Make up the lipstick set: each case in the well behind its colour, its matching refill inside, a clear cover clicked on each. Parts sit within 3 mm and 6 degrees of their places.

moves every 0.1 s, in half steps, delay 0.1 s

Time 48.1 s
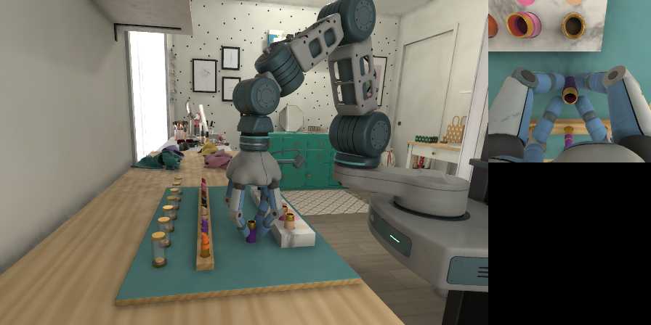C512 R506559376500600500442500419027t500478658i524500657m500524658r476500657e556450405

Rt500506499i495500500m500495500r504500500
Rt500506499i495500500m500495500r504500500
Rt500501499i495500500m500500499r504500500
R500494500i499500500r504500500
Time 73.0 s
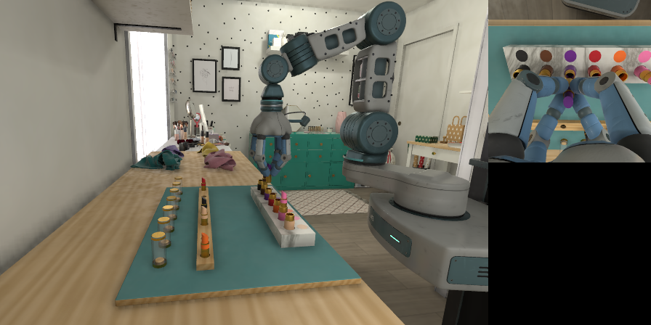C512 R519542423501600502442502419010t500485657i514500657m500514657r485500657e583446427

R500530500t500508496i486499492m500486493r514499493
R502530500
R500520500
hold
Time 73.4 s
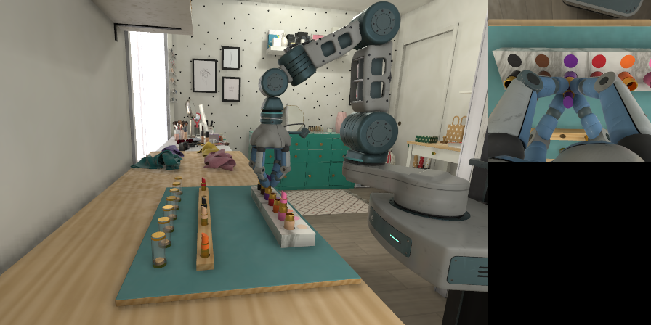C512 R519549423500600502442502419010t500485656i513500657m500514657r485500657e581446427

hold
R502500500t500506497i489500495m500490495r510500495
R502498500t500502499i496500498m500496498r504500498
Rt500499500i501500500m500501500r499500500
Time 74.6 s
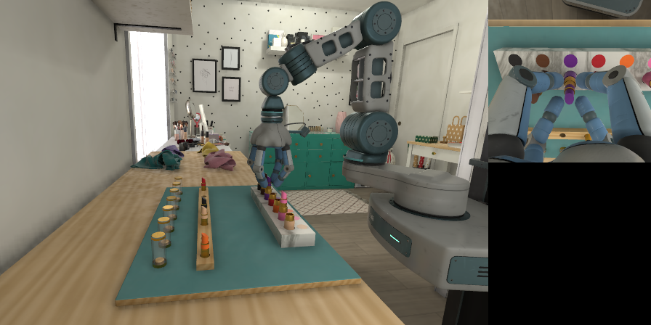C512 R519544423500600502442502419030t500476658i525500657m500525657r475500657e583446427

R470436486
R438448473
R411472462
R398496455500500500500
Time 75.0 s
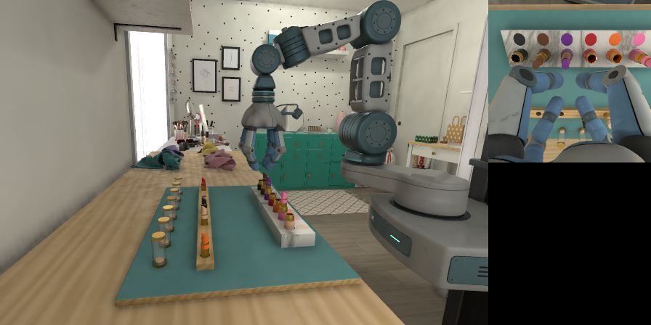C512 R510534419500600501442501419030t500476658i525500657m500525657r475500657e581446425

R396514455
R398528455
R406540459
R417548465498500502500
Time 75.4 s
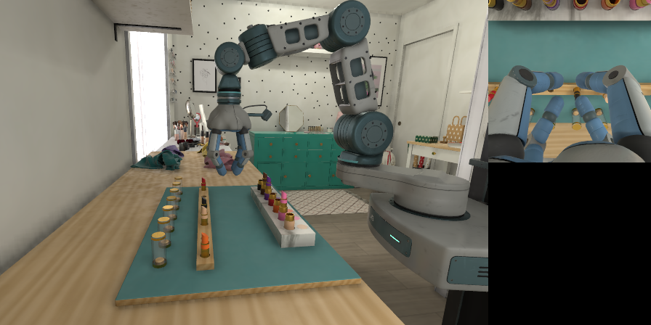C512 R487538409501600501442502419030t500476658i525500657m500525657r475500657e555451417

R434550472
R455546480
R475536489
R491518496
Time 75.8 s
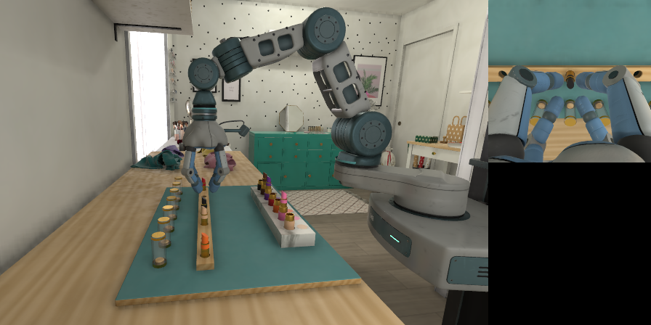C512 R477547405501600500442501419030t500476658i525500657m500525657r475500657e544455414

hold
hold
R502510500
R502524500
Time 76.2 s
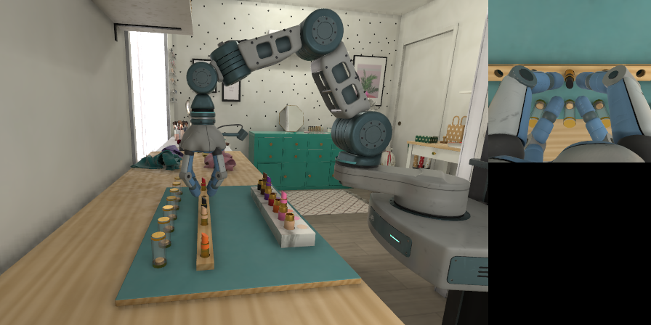C512 R476548405500600500442500419030t500476658i525500657m500525657r475500657e543456413

R502538500
R500544500t500505500i495500500m500495500r504500500
R500538500
R500526500t500505500i495500500m500495500
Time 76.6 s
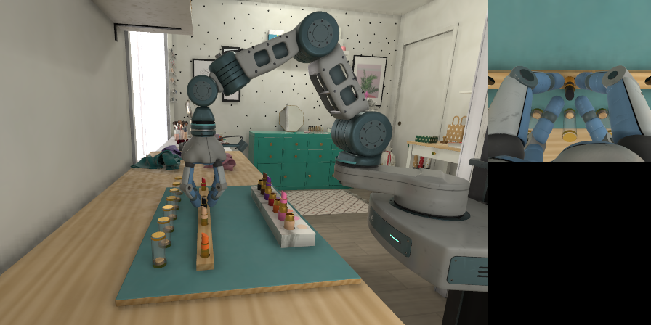C512 R477557405500600500441500419024t500479658i522500657m500522657r477500657e540458413

R500512500t500505500i495500500m500495500r504500500
Rt500505500i495500500m500495500r504500500
Rt500505500i495500500m500495500r504500500
Rt500505500i495500500m500495500r504500500
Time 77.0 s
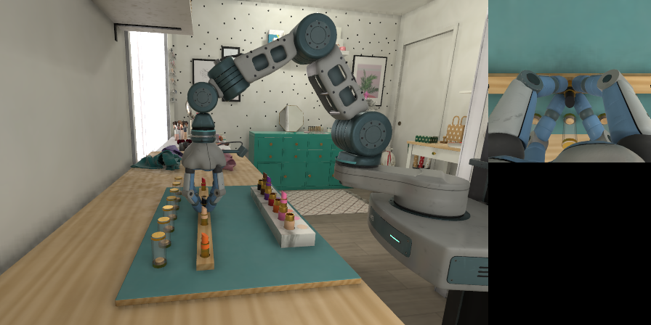C512 R477558405500600500442500419014t500484658i517500658m500517658r481500657e539458413

Rt500501500i495500500m500499500r504500501
R500494500i500500499m500500499r504500500
R500482500t500503499i498500499m500497499r501500500
R502464502t500507497i492500496m500491496r506500497
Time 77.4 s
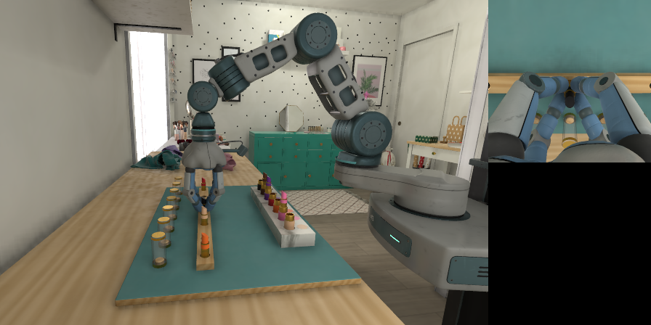C512 R477557405500600500442500419013t500485658i516500658m500517658r484500658e540458413

R505442505t500510495i486500493m500485493r511500494
R515428517i487500494m500487494r510500494e540482517
R532420534m500486493r510500494
R549424554t500509495i486500493m500485492r512500493
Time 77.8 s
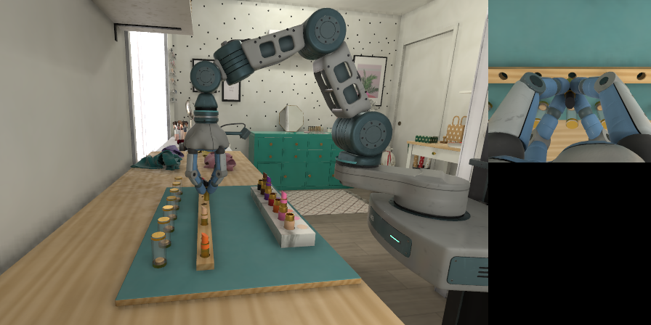C512 R480543408500600500441500419010t500487657i514500658m500516658r485500657e548454416

R562436564t500510495i485500492m500483491r513500493
R568452571t500511495i484500492r514500493
R573466578
R575476581
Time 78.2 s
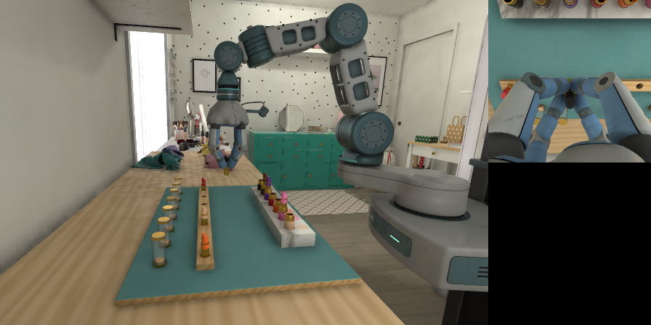C512 R494532423499600500441500419010t500487658i514500658m500515658r485500657e564449424

R577484581
R574492576
R568498571t500509496i487500493m500485493r512500494
R558504561t500508496i488500494m500487494r510500495
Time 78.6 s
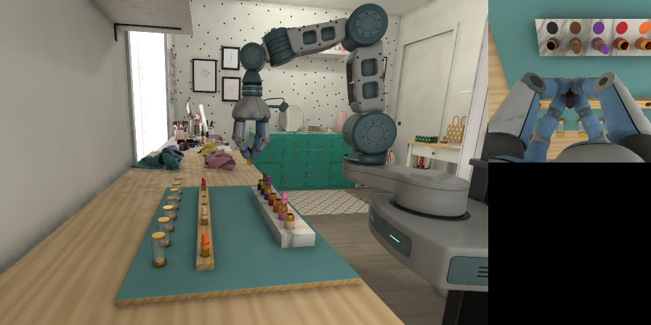C512 R509530439500600500442500419010t500487658i514500658m500515658r485500657e579447429

R544510547i489500494r509500495
R526510527
R510506512
hold
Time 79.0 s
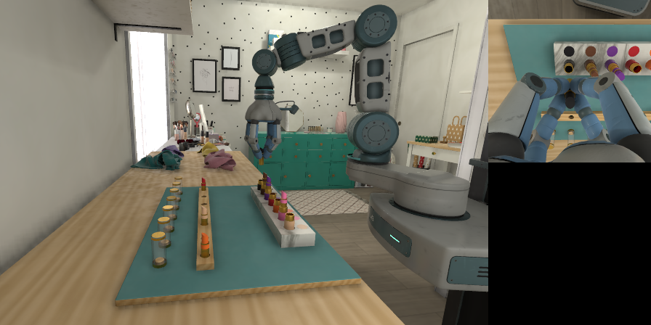C512 R516531446500600500442500419010t500487658i514500658m500516658r485500657e583446431

hold
hold
R500516498
R500534500
R502552500
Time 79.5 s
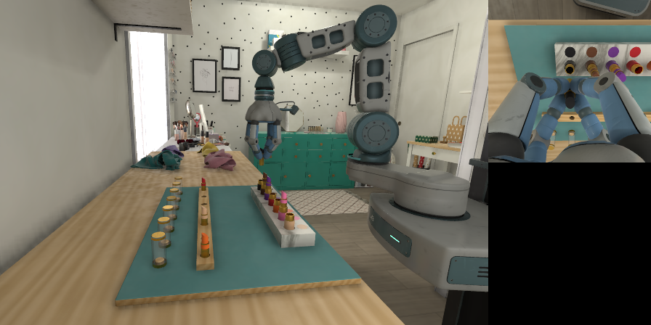C512 R516533446500600500442500419010t500487658i514500658m500516658r485500657e583447431

R500556500
R500546500i488501494m500486493r510501495
R500534500t500509495i487501493m500485492r512501494
R500530500i486501492m500484491r513501493
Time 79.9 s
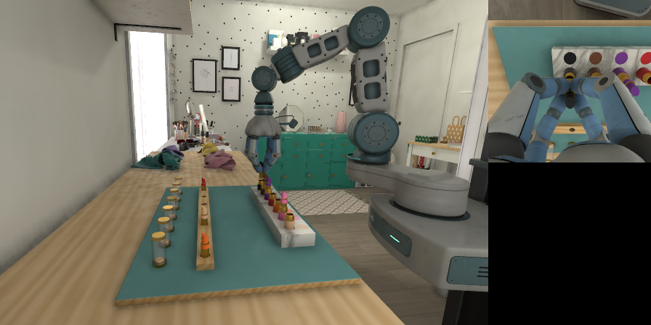C512 R516543446501600500442500419010t500487658i514500658m500516658r485500657e579447432

R500530500i486501492r513501493
R500520500t500507496i489501494m500487493r509501495
Ri489501494m500488494r509501495
Rt500508496i488501494m500487494r510501495
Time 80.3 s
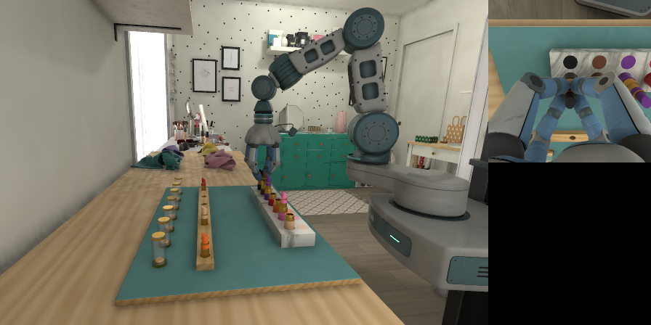C512 R516549446500600500442500419010t500487657i514500657m500515658r485500657e577448433

Rt500509496i487501493m500485493r512501494
Rt500510495i485501492m500484491r513501493
Rt500505498i492501496m500492496r507501497
R500500500t500499500i501500500m500500499r499500500
Rt500498500i502500500m500502500r498500500
Rt500496500i504500500m500504500r496500500
Rt500490500i510500500m500509500r490500500
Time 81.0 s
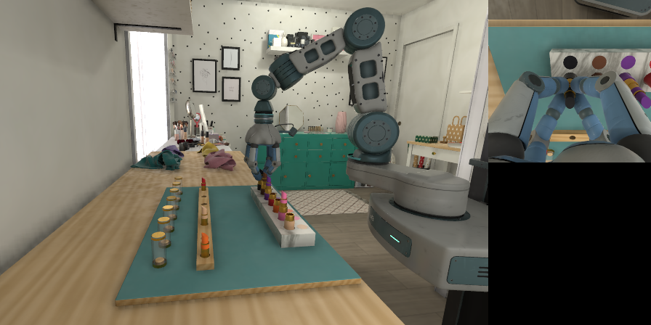C512 R516549446500600500441500419013t500485658i516500658m500517658r483500657e577448432

Rt500490500i510500500m500509500r490500501
Rt500493500i507500500m500505500r495500501
R500498500t500498500
R500488500r501500500
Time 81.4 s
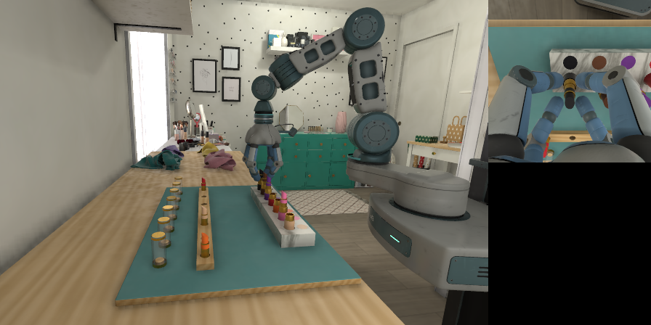C512 R516549446500600500442500419031t500475658i525500658m500525658r475500658e577448432

R500474500
R498454500
R490438500
R464440506
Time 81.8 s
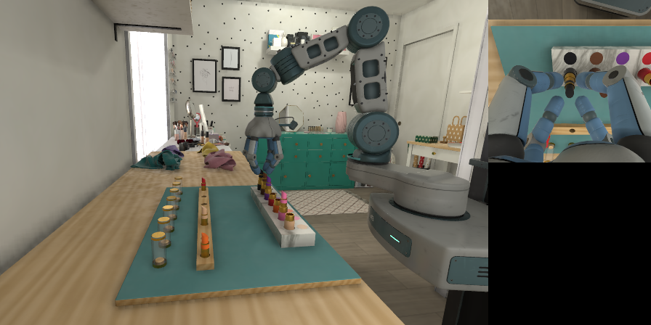C512 R515540446500600500442500419030t500475658i525500658m500525658r475500658e580447431

R437452511
R414474513
R406492514
R406508516
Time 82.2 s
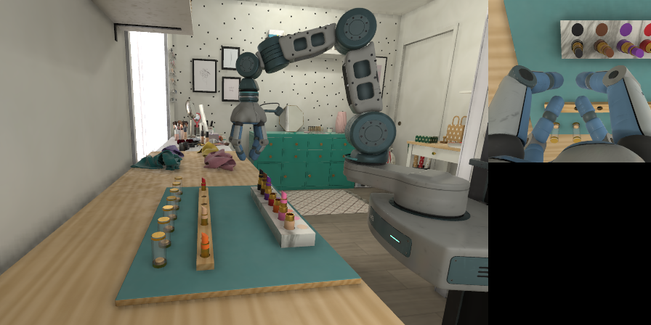C512 R499533449500600500441500419030t500475658i525500658m500525658r475500658e567449432

R406518516
R408528516e414540515
R410536514
R420544514
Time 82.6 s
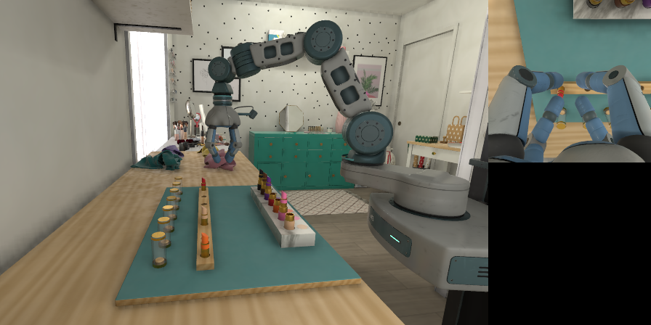C512 R480538452501600500442500419030t500475658i525500658m500525658r475500658e548457435

R431548510
R452544508
R471536505
R486522501
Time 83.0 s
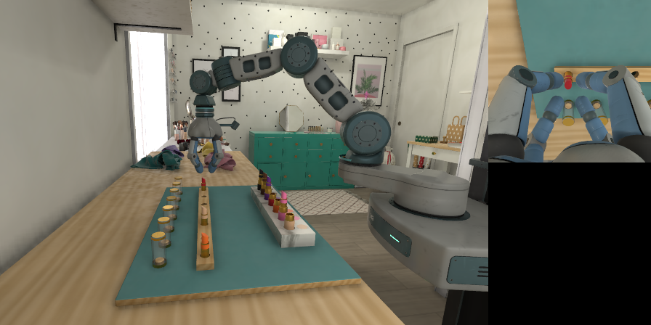C512 R469547453501600500442500419030t500475658i525500658m500525658r475500658e537465435

hold
hold
hold
R500512502
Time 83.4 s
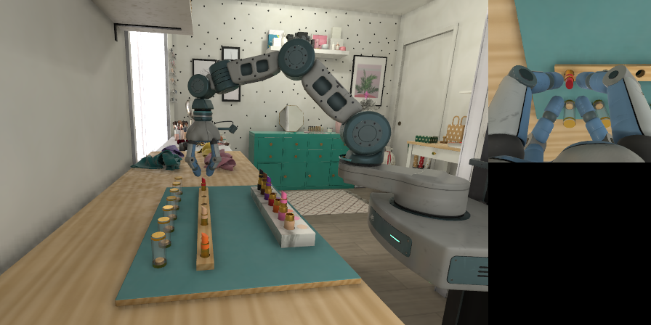C512 R469548453500600500442500419030t500475658i525500658m500525658r475500658e536465435

R500524502
R502538500
R502544498t500505500i495500500m500495500r505500500
R500538500
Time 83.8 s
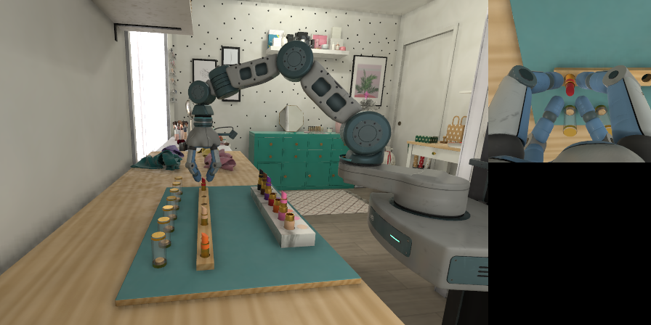C512 R469555454500600500442500419029t500476658i524500658m500524658r476500657e535467436

R500526500t500505500i495500500m500494500r505500500
R500512500t500506500i495500500m500494500r505500500
R500504500t500505500i495500500m500494500r505500500
Rt500506500i495500500m500494500r505500500
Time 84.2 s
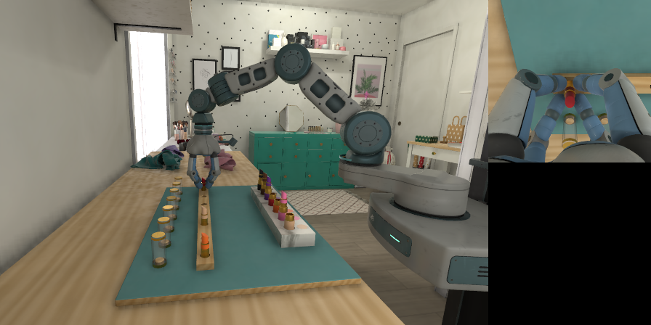C512 R469558454500600500442500419015t500484658i518500658m500517658r482500658e534468436

Rt500506500i494500500m500494500r505500500
Rt500501500i494500500m500499500r505500500
R500494500t500503498i496500498m500494497r504500498
R500484500t500507495i491500494m500488493r510500494
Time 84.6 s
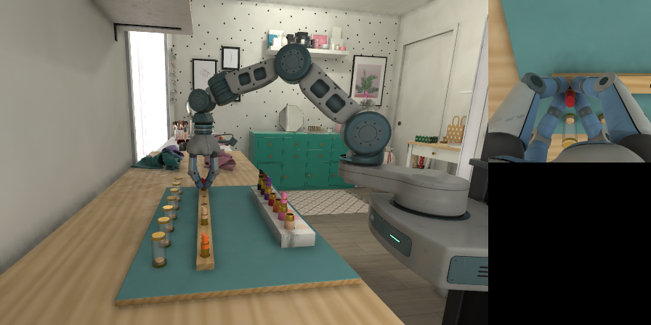C512 R469558454500600500442500419012t500485659i515500659m500516659r484500659e534468436

R502464498t500511494i486500491m500483490r515500491
R505444495t500511494i485500491m500483490r516500491
R519430485m500483491r515500492
R538424470
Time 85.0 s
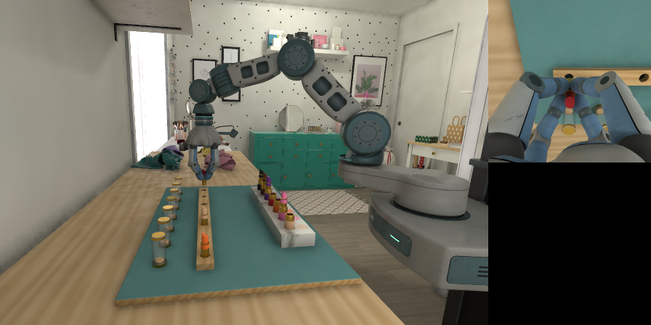C512 R470548452500600500441500419010t500486657i514500657m500515658r486500657e538464435

R557428455
R569440445
R576454439
R581464435
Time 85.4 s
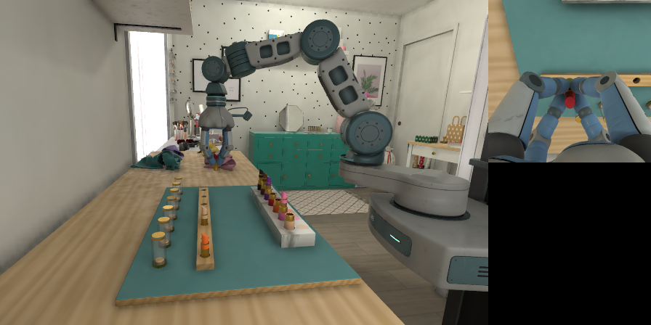C512 R484535442499600500441500419010t500486657i514500657m500515658r486500657e553453429

R583474434
R585480432
R585486432e585482493
R586492430
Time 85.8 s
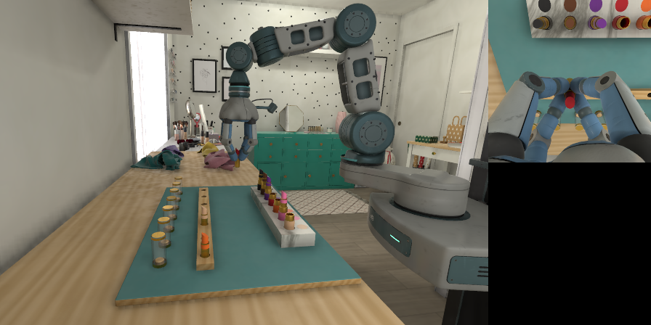C512 R499530429499600501441500419010t500486657i514500657m500515658r486500657e567448426

R583498434
R576502437
R564506447
R549510462
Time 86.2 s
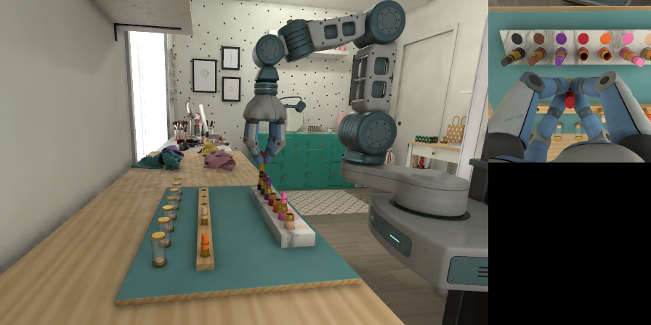C512 R517530415499600501441500419010t500486657i514500657m500515658r486500657e586446426

R531510475
hold
hold
R500500500
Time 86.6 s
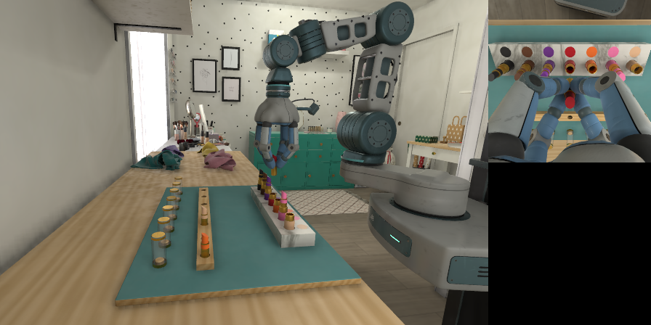C512 R521531412500600500442500419010t500486657i514500657m500515658r486500657e589446426

hold
R500502500
R500518500
R500534500
R500550502
